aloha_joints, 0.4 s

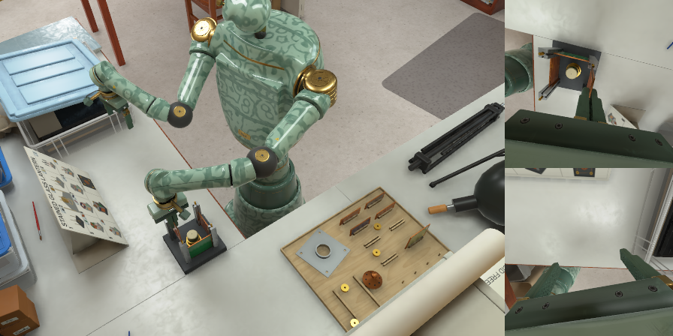R joints 64 -22 59 110 47 155 39, 408 -398 1041, 0 0 -100, 0 -100 0, 110. L joints 83 8 -78 51 -141 110 80, 590 83 1007, 0 0 -100, 96 -27 0, 2. Torso joints 396. Base. Camera 958 755 2142, -48 -42 -77, -64 77 -2
[1.448, 0.135, -1.361, 0.893, -2.467, 1.928, 1.404, 0.02, 1.112, -0.381, 1.025, 1.919, 0.818, 2.701, 0.683, 1.00, 0.396, 0.000, 0.000, 0.000]

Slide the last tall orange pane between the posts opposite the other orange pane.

[1.400, 0.118, -1.359, 0.853, -2.473, 1.867, 1.412, 0.00, 1.112, -0.381, 1.025, 1.919, 0.818, 2.701, 0.684, 1.00, 0.396, 0.000, 0.000, 0.000]
